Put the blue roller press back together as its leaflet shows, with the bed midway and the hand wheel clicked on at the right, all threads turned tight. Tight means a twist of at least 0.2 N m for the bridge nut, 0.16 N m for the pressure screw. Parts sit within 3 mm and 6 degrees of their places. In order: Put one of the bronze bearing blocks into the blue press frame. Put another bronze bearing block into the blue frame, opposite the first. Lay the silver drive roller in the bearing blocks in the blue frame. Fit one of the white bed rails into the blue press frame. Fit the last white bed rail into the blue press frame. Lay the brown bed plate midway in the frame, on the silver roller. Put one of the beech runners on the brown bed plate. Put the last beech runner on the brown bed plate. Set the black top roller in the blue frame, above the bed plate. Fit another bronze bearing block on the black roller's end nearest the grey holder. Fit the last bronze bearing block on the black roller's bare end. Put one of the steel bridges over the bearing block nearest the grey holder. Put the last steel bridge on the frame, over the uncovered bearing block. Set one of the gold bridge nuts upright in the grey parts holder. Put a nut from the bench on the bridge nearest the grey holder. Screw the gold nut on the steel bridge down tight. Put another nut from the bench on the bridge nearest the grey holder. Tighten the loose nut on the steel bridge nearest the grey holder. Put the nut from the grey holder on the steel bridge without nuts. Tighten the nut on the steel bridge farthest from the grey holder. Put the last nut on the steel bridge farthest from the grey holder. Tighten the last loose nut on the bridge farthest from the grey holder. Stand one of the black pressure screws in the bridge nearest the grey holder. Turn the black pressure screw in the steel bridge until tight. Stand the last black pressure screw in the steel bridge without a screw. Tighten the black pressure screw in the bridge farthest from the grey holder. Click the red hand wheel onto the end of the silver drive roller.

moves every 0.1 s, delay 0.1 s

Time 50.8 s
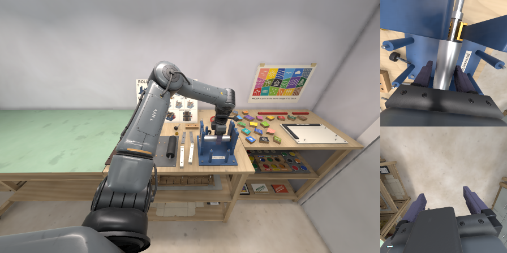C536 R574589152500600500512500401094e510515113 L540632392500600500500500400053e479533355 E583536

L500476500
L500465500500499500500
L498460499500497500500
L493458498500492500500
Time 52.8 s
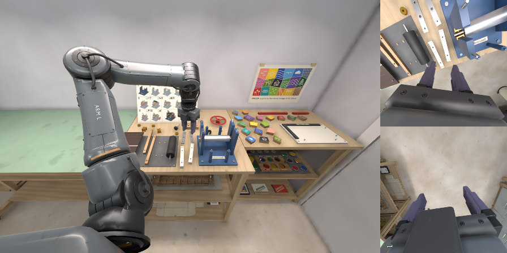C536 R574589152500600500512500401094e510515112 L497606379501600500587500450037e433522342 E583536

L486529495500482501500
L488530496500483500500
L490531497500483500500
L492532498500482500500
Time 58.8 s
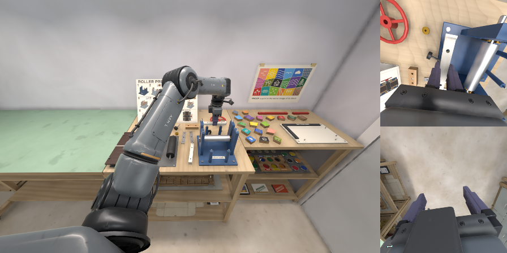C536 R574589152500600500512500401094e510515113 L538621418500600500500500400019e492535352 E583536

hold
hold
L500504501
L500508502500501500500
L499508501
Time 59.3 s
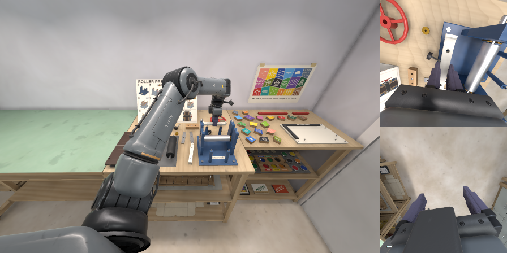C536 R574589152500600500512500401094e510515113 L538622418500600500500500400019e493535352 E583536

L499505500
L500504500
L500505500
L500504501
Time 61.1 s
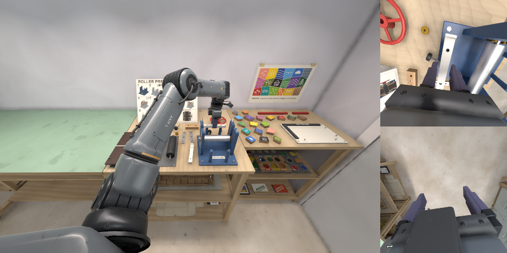C536 R574589152500600500512500401094e510515113 L538622418500600501500501400032e492535352 E583536

L494462492500495500500e493482491
L489462485500490500500
L484467478499485500500
L480473474499483501500
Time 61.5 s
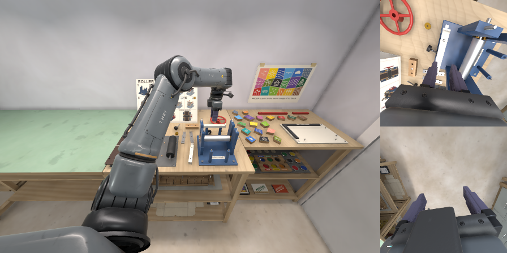C536 R574588152500600500512500401094e510515113 L535607414501600501511501401032e488528349 E583536

L479478473500483501500
L479481472500482500500
L479484471499482500500
L478487470499482501500
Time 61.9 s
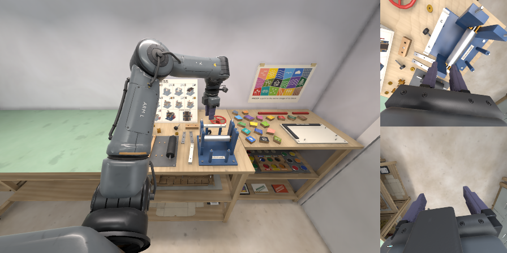C536 R574588152500600500512500401094e510515113 L526597401501600501537500407032e473519345 E583536

L477489470500482501500
L477492469500482500500
L477496468499482500506
L477503468499482501500
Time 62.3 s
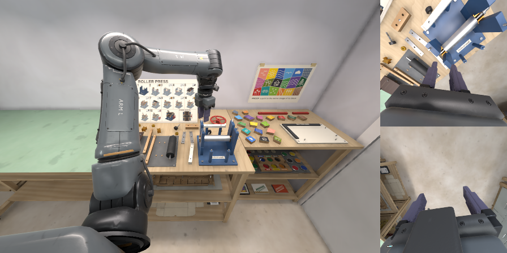C536 R574588152500600500512500401094e510515113 L516593388501600501561500421032e456515342 E583536

L478510470499482501500
L481518473499482500500
L483525477500482500500e475508499
L486531481500483500500e482508501
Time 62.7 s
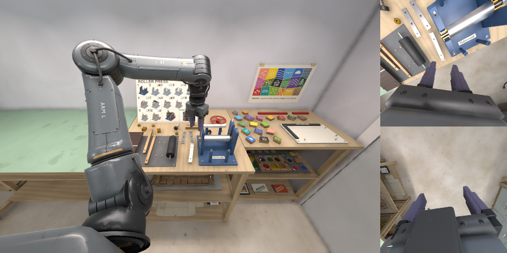C536 R574588152500600500512500401094e510515113 L507599375501600500580500440038e440519343 E583536

L489533485499483500500e485514507
L492536488499482500500
L493537490500482500500
L494538492500483500500
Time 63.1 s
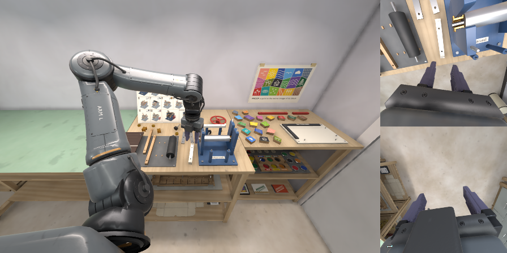C536 R574589152500600500512500401094e510515112 L502614369500600500593500464038e434525345 E583536

L495540494500484500500
L496541495500486500500
L498540496500490500500
L499532498500495500500
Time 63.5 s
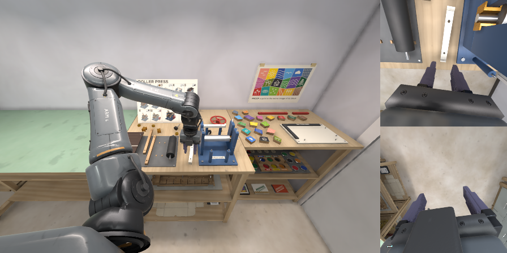C536 R574589152500600500512500401094e510515113 L500632367500600500599500487038e432533351 E583536

L500521500
L500510501
hold
hold
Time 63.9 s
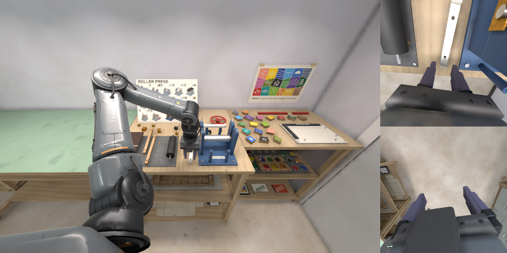C536 R574589152500600500512500401094e510515113 L500640366500600500599500489038e435537354 E583536

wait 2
L500508500
L500516500
L500519500
L500518500
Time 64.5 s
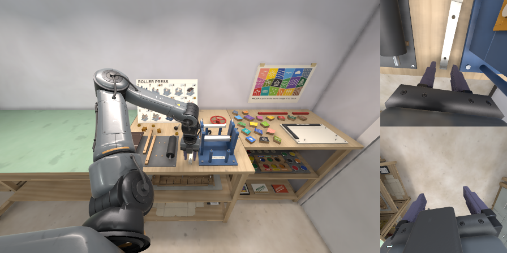C536 R574589152500600500512500401094e510515113 L500644366500600500599500489038e435539355 E583536

L500511500
hold
hold
L500499500501500500462
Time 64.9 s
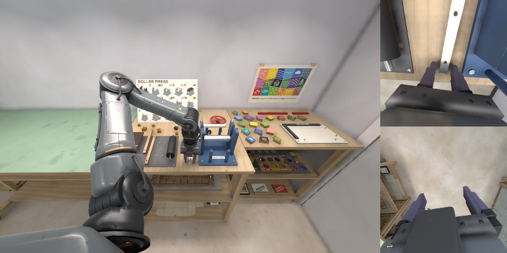C536 R574589152500600500512500401094e510515113 L500649366500600500599500489038e437541357 E583536

hold
L500500500500500500500
hold
hold
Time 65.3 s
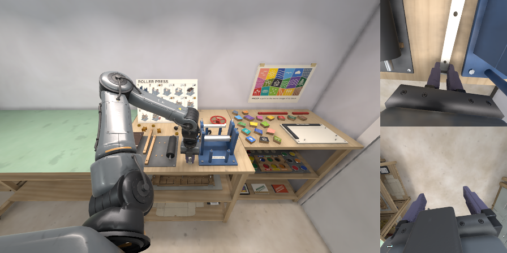C536 R574589152500600500512500401094e510515113 L500649366500600500599500489019e437541357 E583536

hold
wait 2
L500489500
L500476500
L500464500
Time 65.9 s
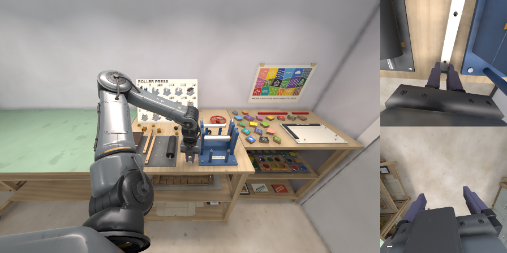C536 R574589152500600500512500401094e510515113 L500645366500600500599500489019e436540356 E583536

L501455500
L501450500
L500449500
L500449500
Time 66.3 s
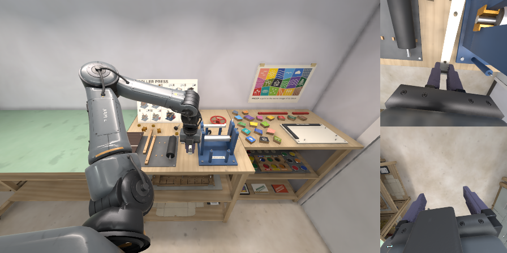C536 R574589152500600500512500401094e510515113 L500625366500600501599500489019e432532350 E583536

L501450500500502500500
L501459500500509500500
L501468500499515500500
L501476500499518500500
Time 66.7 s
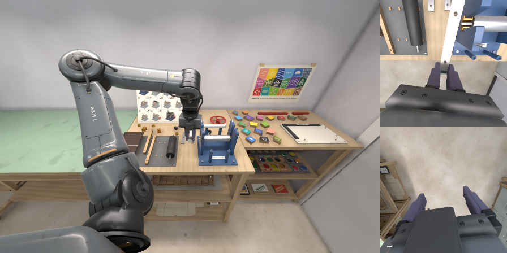C536 R574589152500600500512500401094e510515113 L500605366500600500598500480019e430524342 E583536

L501479501500518500500
L501481500500518500500
L501481500500518500500
L501480500500518500500
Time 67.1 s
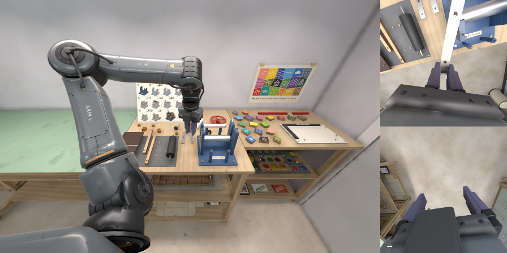C536 R574589152500600500512500401094e510515113 L501596366500600500589499453019e431519338 E583536

L502480500500518500500
L502481500501518500500
L502481501501517500500
L503481500500517500500
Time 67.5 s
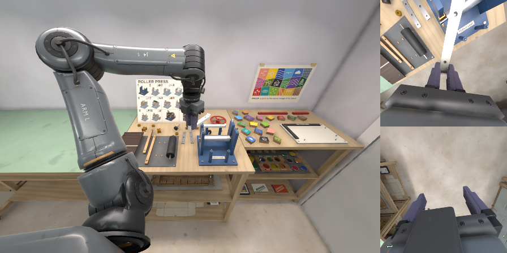C536 R574589152500600500512500401094e510515113 L501587366500600500572500431019e433513333 E583536

L505480500500518500500e508493495
L506481500500518500500e508497500
L508484500500518500500e510497501
L512491500500518500500e513496502
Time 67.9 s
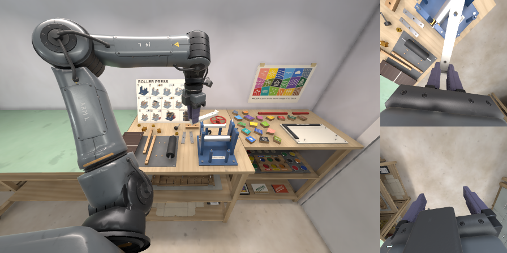C536 R574589152500600500512500401094e510515113 L504578366501600500548500412019e437510330 E583536

L516499500500518500500
L517506499500518500500
L515512499500517500500
L514515500500517500500
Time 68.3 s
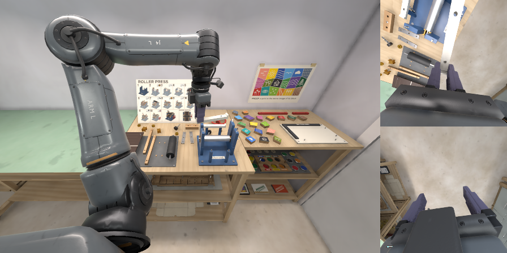C536 R574589152500600500512500401094e510515113 L510579366500600500525500403019e442509331 E583536

L514518500500517500500
L517527500500514500500
L520538499500509499500
L518545499500504499500
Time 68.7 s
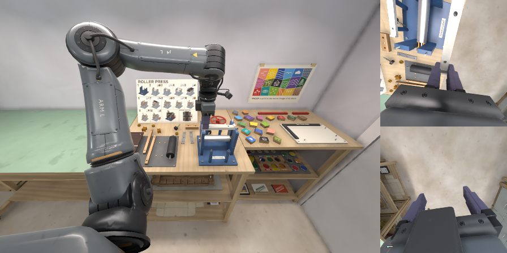C536 R574589152500600500512500401094e510515113 L517590366499600500502500400019e447511336 E583536

L514547500
L509547500
L505543500
L502533500
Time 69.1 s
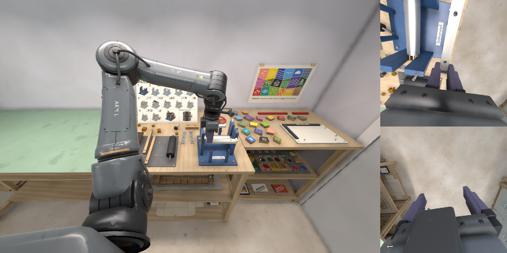C536 R574589152500600500512500401094e510515113 L523611366500600500500500400019e452520346 E583536

L501522500
L500511500
L500503500
hold
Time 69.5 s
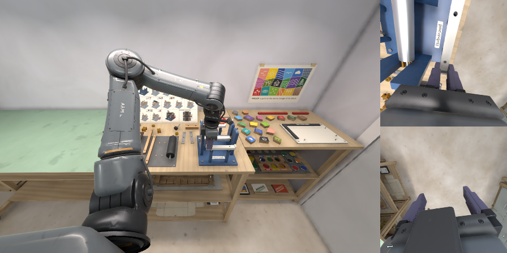C536 R574589152500600500512500401094e510515113 L523619366500600500500500400019e453525351 E583536

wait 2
L500503501
L500507501
L500507500
L500505500
L500504500
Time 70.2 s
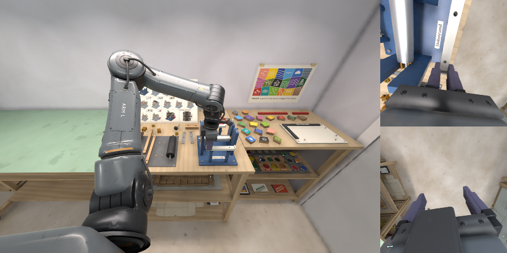C536 R574589152500600500512500401094e510515113 L523621366500600500500500400019e454526351 E583536

L500504500
hold
hold
L500500500
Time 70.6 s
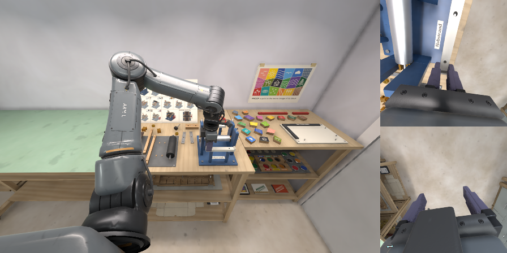C536 R574589152500600500512500401094e510515113 L523623366500600500500500400019e454526352 E583536

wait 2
L500503500
L500505500500500500513
L500504500
hold
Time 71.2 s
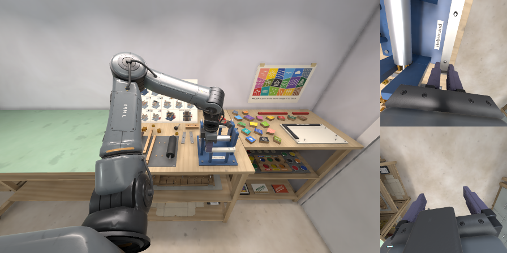C536 R574589152500600500512500401094e510515112 L523624366500600500500500400019e454527352 E583536

hold
hold
hold
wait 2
L500490500
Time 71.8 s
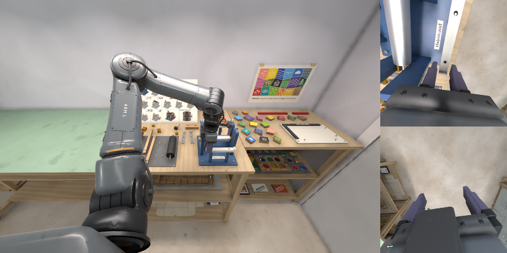C536 R574589152500600500512500401094e510515113 L523624366500600500500500400032e454527353 E583536

L500481500
L500482500
L500488500
L500493500
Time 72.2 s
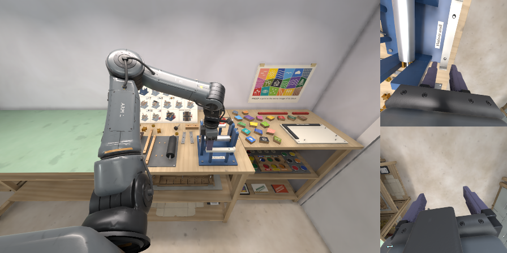C536 R574589152500600500512500401094e510515112 L523618366500600500500500400032e453524350 E583536

hold
hold
hold
B498498500
B494494500
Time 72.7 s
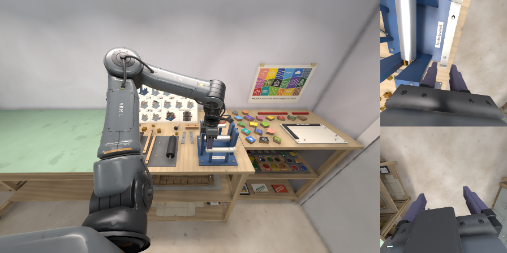C536 R574589152500600500512500401094e510515113 L523617366500600500500500400032e453524350 E583536

B487488500
B479481500
B473474500
B468469500
